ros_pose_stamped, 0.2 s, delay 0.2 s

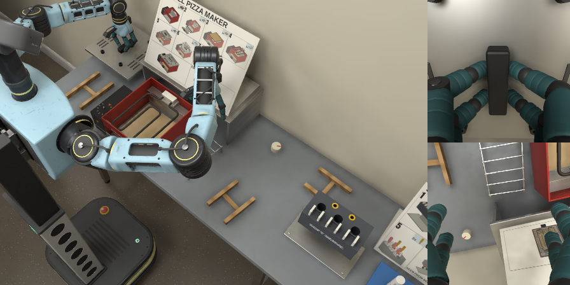R 459 -300 1152, 0 0 -100, 23 97 0, 110, tips 18 -63 131, 19 63 131, -19 63 131, -19 -63 131. L 591 279 956, 0 0 -100, -1 100 0, 15, tips 19 14 130, 19 -16 131, -19 -16 131, -19 15 131. Base. Camera -169 -866 2237, 41 35 -84, 66 -76 1
right_pose: {position: {x: 0.4590, y: -0.3004, z: 1.1516}, orientation: {x: 0.114, y: 0.994, z: -0.001, w: 0.001}}
right_gripper: {position: 0.1099}
right_thumb: {thumb_x: 0.0182, thumb_y: -0.0631, thumb_z: 0.1312}
right_index: {index_x: 0.0186, index_y: 0.0631, index_z: 0.1311}
right_middle: {middle_x: -0.0186, middle_y: 0.0632, middle_z: 0.1313}
right_ring: {ring_x: -0.0186, ring_y: -0.0629, ring_z: 0.1311}
left_pose: {position: {x: 0.5910, y: 0.2791, z: 0.9559}, orientation: {x: 0.007, y: -1.000, z: -0.002, w: 0.001}}
left_gripper: {position: 0.0146}
left_thumb: {thumb_x: 0.0188, thumb_y: 0.0145, thumb_z: 0.1301}
left_index: {index_x: 0.0186, index_y: -0.0163, index_z: 0.1308}
left_middle: {middle_x: -0.0186, middle_y: -0.0161, middle_z: 0.1312}
left_ring: {ring_x: -0.0186, ring_y: 0.0147, ring_z: 0.1308}
base: {forward: 0.0000, left: 0.0000, turn_left: 0.000}

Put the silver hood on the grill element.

right_pose: {position: {x: 0.4582, y: -0.3004, z: 1.1519}, orientation: {x: 0.114, y: 0.994, z: 0.000, w: 0.002}}
right_gripper: {position: 0.1097}
right_thumb: {thumb_x: 0.0183, thumb_y: -0.0631, thumb_z: 0.1312}
right_index: {index_x: 0.0186, index_y: 0.0634, index_z: 0.1313}
right_middle: {middle_x: -0.0186, middle_y: 0.0631, middle_z: 0.1315}
left_pose: {position: {x: 0.5259, y: 0.2813, z: 1.0188}, orientation: {x: 0.003, y: -1.000, z: 0.000, w: 0.003}}
left_gripper: {position: 0.0004}
left_thumb: {thumb_x: 0.0187, thumb_y: -0.0174, thumb_z: 0.1102}
left_index: {index_x: 0.0186, index_y: 0.0287, index_z: 0.0938}
left_middle: {middle_x: -0.0186, middle_y: 0.0309, middle_z: 0.0927}
left_ring: {ring_x: -0.0186, ring_y: -0.0302, ring_z: 0.0929}
base: {forward: -0.0001, left: -0.0001, turn_left: 0.000}
